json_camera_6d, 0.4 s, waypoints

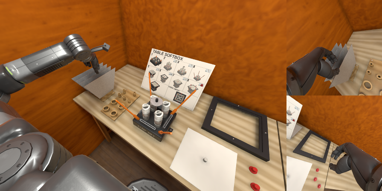R 443 70 275, 2 70 71, 72 -50 48, 20, tips 15 29 124, 24 64 125, 6 64 125, -10 40 66, -21 40 59. L -264 -147 635, -1 59 81, 31 77 -56, 22, tips 15 -28 124, 24 -65 126, 6 -65 125, -10 -40 66, -22 -39 59. Base. Head 30 43. Camera 1394, -2 -71 -71
{"right": {"position": [0.443, 0.070, 0.275], "rotation": [-0.697, -0.500, 0.515, 0.717, -0.504, 0.481], "gripper": 0.020, "thumb": [0.015, 0.029, 0.124], "index": [0.024, 0.064, 0.125], "middle": [0.006, 0.064, 0.125], "ring": [-0.010, 0.040, 0.066], "little": [-0.021, 0.040, 0.059]}, "left": {"position": [-0.264, -0.147, 0.635], "rotation": [0.950, -0.245, 0.191, 0.311, 0.767, -0.561], "gripper": 0.022, "thumb": [0.015, -0.028, 0.124], "index": [0.024, -0.065, 0.126], "middle": [0.006, -0.065, 0.125], "ring": [-0.010, -0.040, 0.066], "little": [-0.022, -0.039, 0.059]}, "base": [0.000, 0.000, 0.000], "head": [0.530, 0.758]}

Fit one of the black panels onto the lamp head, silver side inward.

{"right": {"position": [0.443, 0.070, 0.276], "rotation": [-0.697, -0.500, 0.514, 0.717, -0.504, 0.481], "gripper": 0.020, "thumb": [0.015, 0.029, 0.124], "index": [0.024, 0.064, 0.125], "middle": [0.006, 0.064, 0.125], "ring": [-0.010, 0.040, 0.066], "little": [-0.022, 0.040, 0.058]}, "left": {"position": [-0.270, -0.145, 0.690], "rotation": [0.648, -0.550, 0.527, 0.762, 0.462, -0.455], "gripper": 0.022, "thumb": [0.014, -0.029, 0.124], "index": [0.023, -0.065, 0.125], "middle": [0.006, -0.065, 0.125], "ring": [-0.010, -0.040, 0.066], "little": [-0.022, -0.039, 0.059]}, "base": [0.000, 0.000, 0.000], "head": [0.529, 0.758]}
